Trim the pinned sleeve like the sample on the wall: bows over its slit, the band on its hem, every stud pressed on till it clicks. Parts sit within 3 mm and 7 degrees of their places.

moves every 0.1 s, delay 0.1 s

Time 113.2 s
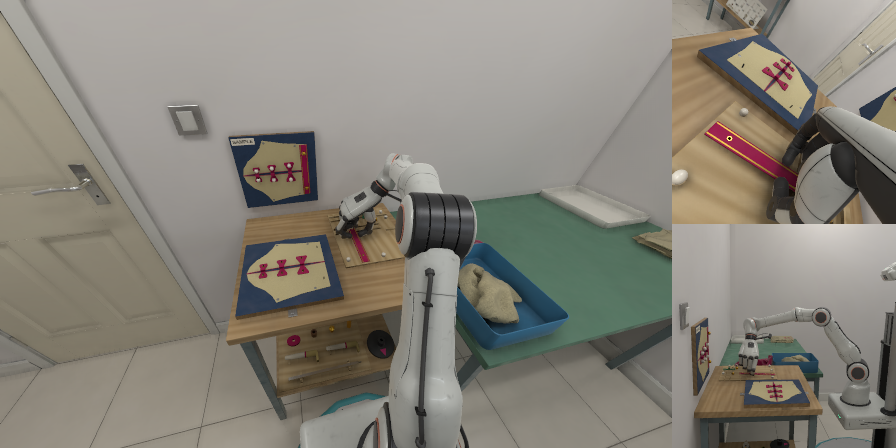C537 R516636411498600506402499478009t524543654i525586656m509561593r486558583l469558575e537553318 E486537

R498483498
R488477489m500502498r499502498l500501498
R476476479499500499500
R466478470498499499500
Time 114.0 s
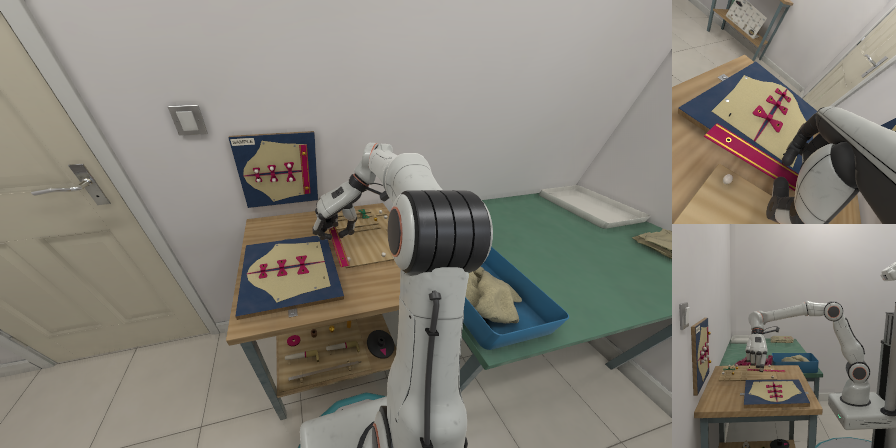C537 R496624393500600501402501478011t525543655i525586656m509564589r486561579l469559572e530544304 E486537

R473511476
R483514485498500501500
R492512491
R497507496
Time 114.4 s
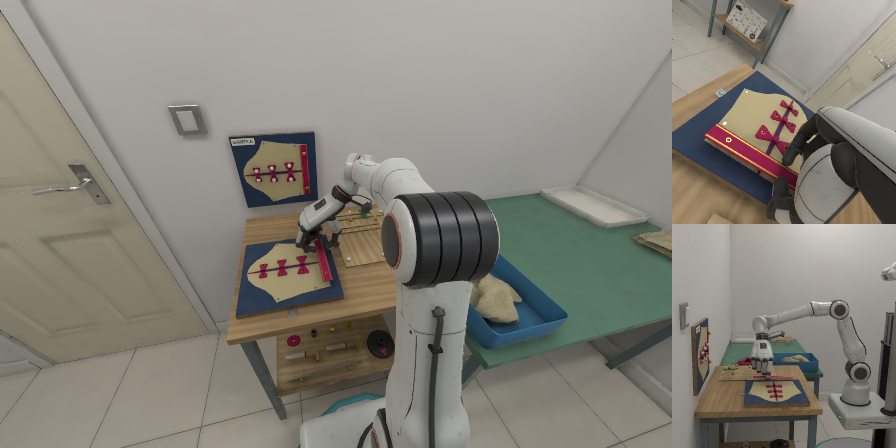C537 R485629384501600498403500478011t525543655i525586656m509564589r486561579l469559572e527541298 E486537

hold
hold
hold
R500501500
R500503501498501500500
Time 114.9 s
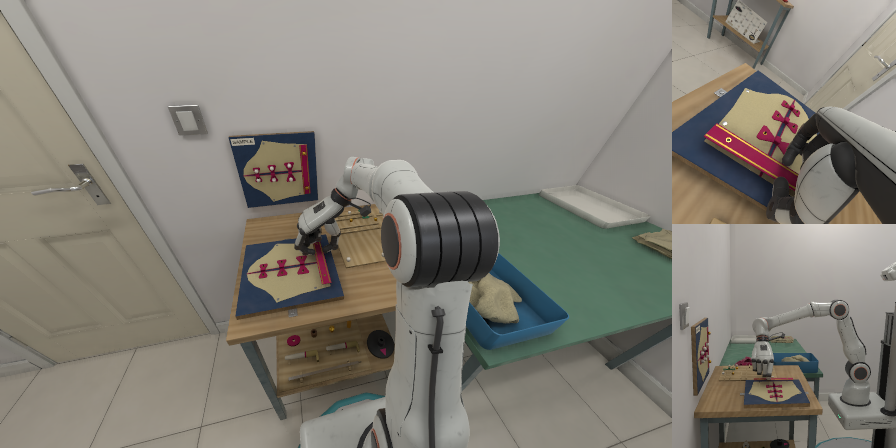C537 R484630383500600498402500478011t525543655i525586656m509564589r486561579l469559572e527541298 E486537

R500503501
R500502501
R500501499
R501501499
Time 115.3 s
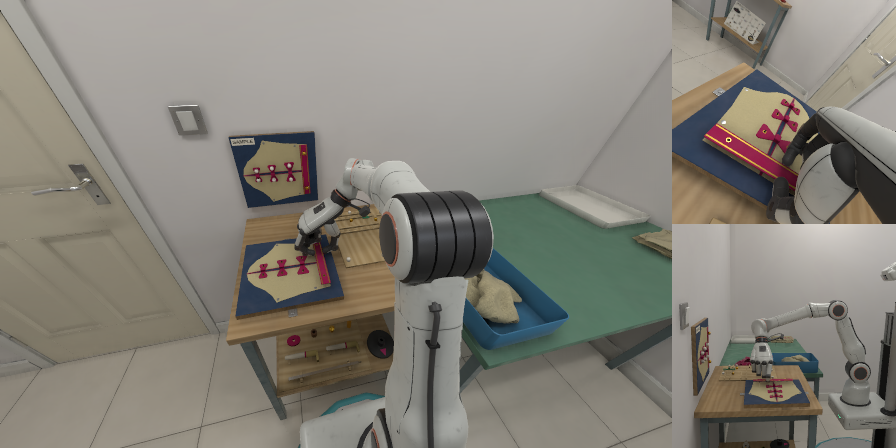C537 R484632384500600496402499479011t525543655i525586656m509564589r486561579l469559572e527542300 E486537

R501502499
R501502499
R500503499
R500504500
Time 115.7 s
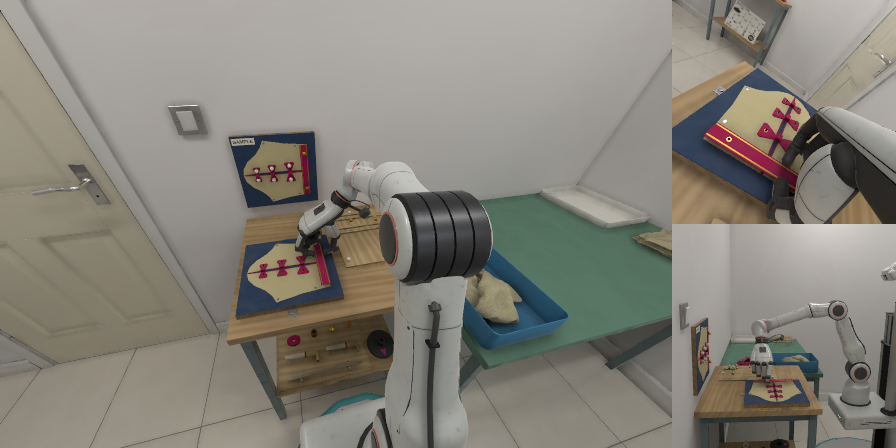C537 R484633384500600496402499479011t525543655i525586656m509564589r486561579l469559572e527542300 E486537

R500505499
R501505499
R501499499
hold
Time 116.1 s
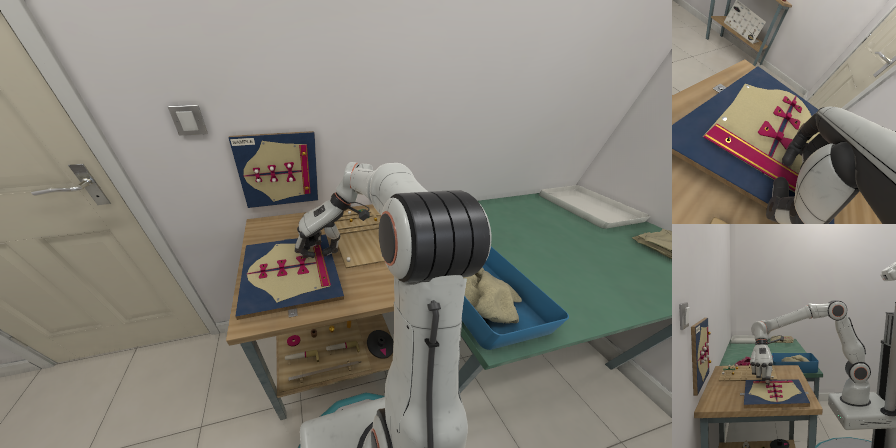C537 R484634384500600496402499479011t525543654i525586656m509564589r486561579l469559572e527542300 E486537

hold
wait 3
Rt500506498i501495499
Rt500502499i500498499
Rt500499500i500501500
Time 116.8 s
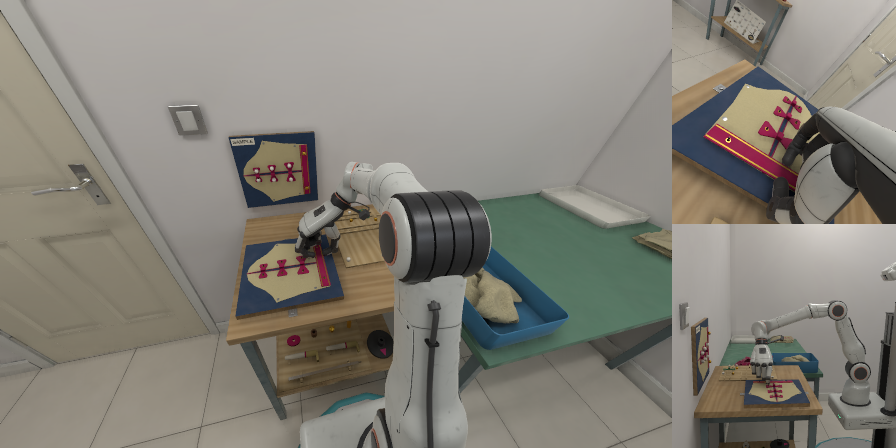C537 R484634384500600496402499479011t524543655i525586656m509564589r486561579l469559572e527542300 E486537

hold
Rt500498500i500502500
Rt500497500i500503500
Rt500495500i499507500m500499502r500499501l500499501
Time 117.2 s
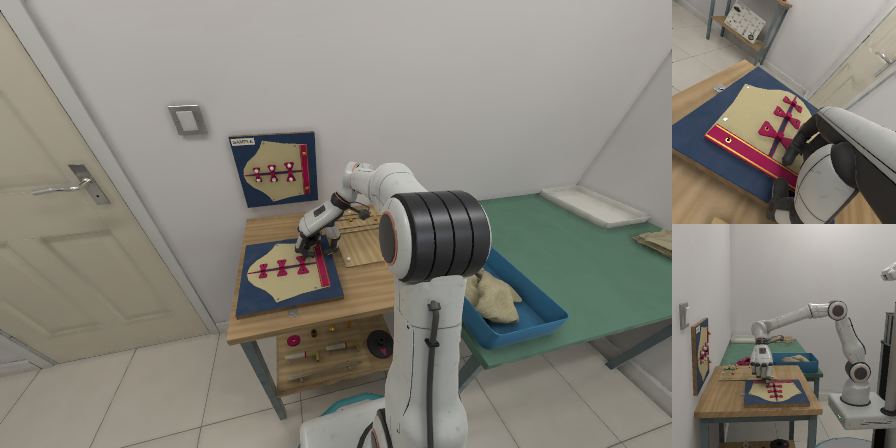C537 R484634384500600496402499479012t524542655i525587656m509564589r486561579l469559572e527542300 E486537

Rt500498500i499508500m500499508r500498506l501498505
Ri499507500m500497511r500498505l502496506
Rm500498511r500498509l501498507
R501498499t500505500i500501501m500499509r500498510l501499508
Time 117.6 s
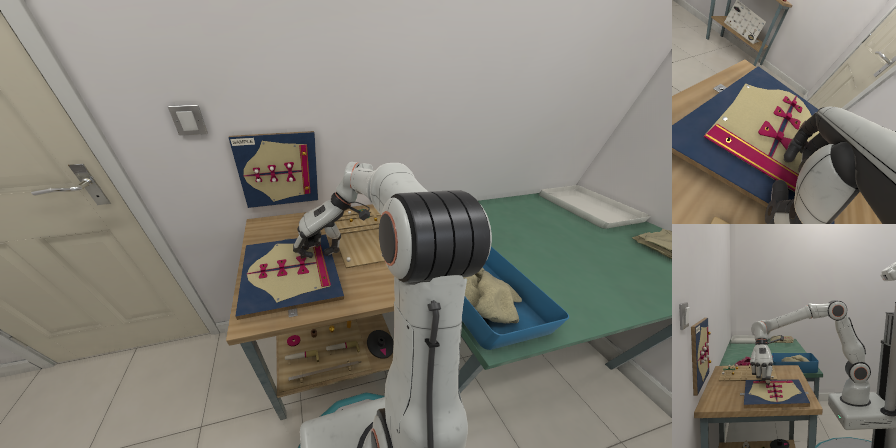C537 R484634384500600496402499479018t524539655i524594656m509562596r486559584l469557576e527542300 E486537

R504492499t500506500i500497501
R509484499
R524481498501500500500i500495500l500500501
R540484497502499500500i501495500
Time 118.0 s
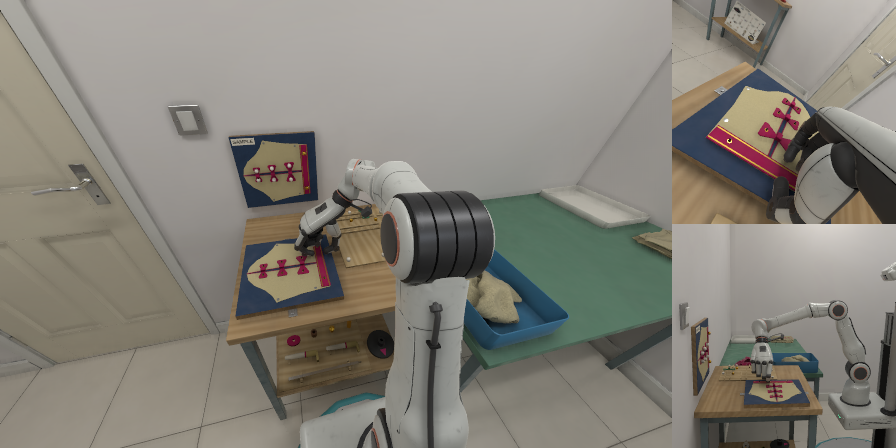C537 R486631384500600496402499479012t524544654i524593657m509561605r486557594l470556584e527542299 E486537

R547492497502499500500t500496500i500499500
R545500497501499500500t500500499i500497499m500501499r500500498l501500499
R533505498t500500501i500499500m500501500r499500500l501500500
R522507499500500499500t500501500i500498499r499500500
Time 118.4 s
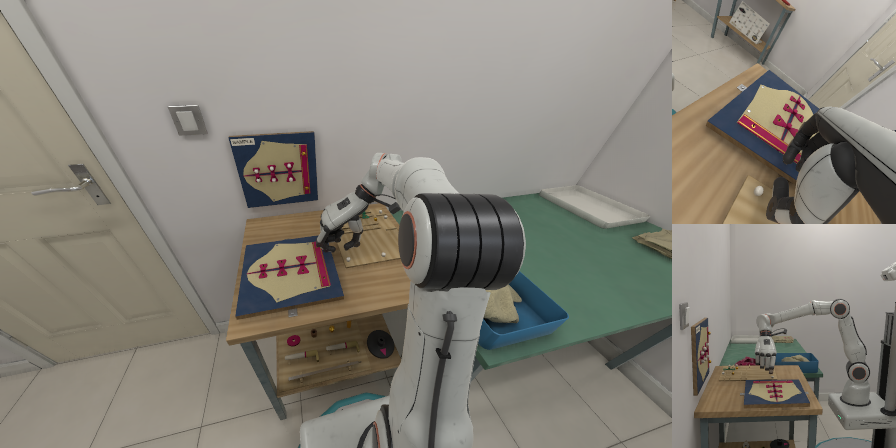C537 R504627383499600500403499477012t524543654i525590657m509561605r486557594l470555584e532540295 E486537

R510505499t500504499i500496499m500500498r500500498l500500498
R503502499t500501500i500499500m500500501r501500500l500500501
Rr500500501l500500501
Ri500502501
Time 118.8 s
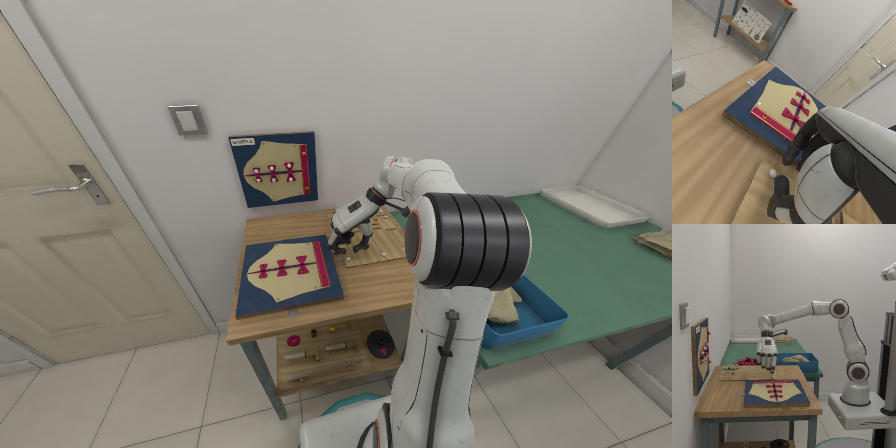C537 R510629383499600500403499478007t525546654i525587656m509562604r486557592l470555583e533541296 E486537

Ri500501500
R500502498
R499505496
R498507496
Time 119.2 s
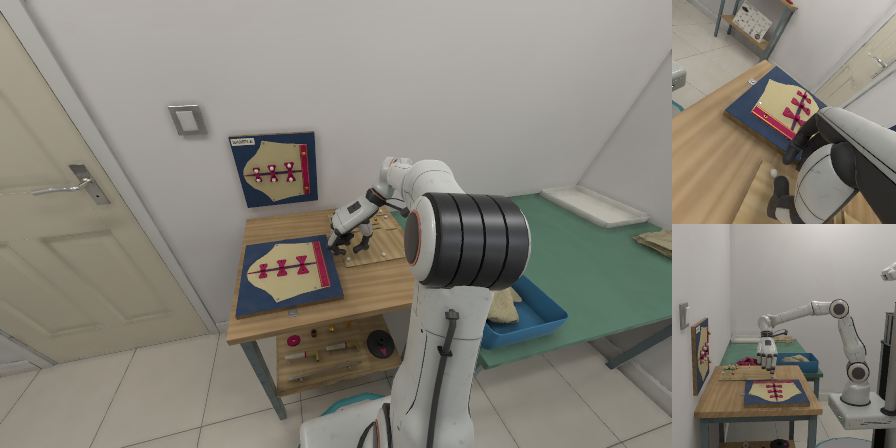C537 R510630383500600500403500477009t524545655i525589656m509562606r486557594l469555585e533541296 E486537

R498507497
R499508498
R500509499
R501508499
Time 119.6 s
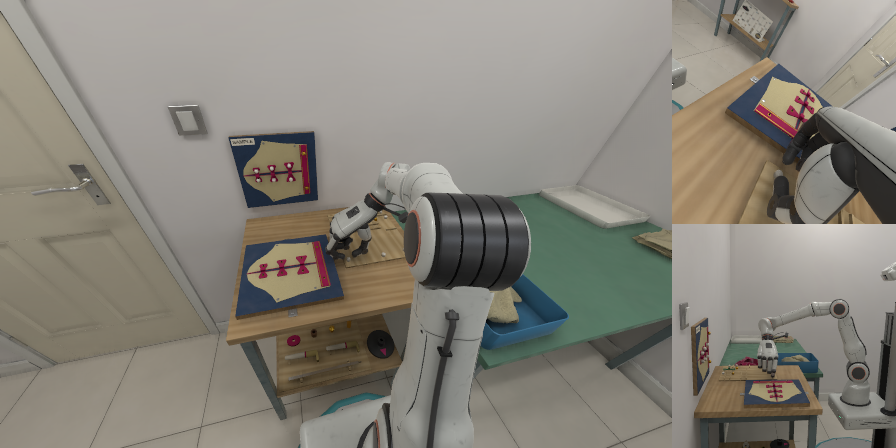C537 R509634382500600499403500477009t524545655i525589656m509562606r486557594l469555585e533541296 E486537

R501506499
R500503499
hold
hold
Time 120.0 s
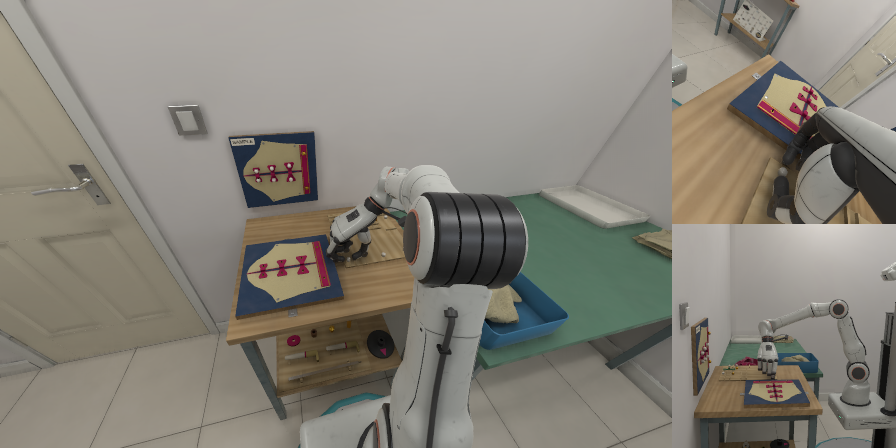C537 R509636382500600499403500477009t524545655i525589656m509562606r486557594l469555585e533541297 E486537

Rt500503500i500498500
Rt500505500i500495500
Rt500505500
Ri501495500
Rt500502500i501495500
